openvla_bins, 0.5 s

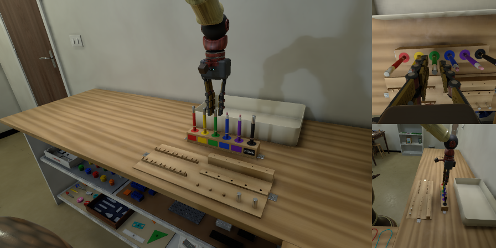R 110 -53 757, 8 89 44, 85 18 -50, 22. Base. Camera 436, -7 -90 -44

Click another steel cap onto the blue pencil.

126 116 95 128 128 128 43 128 128 128
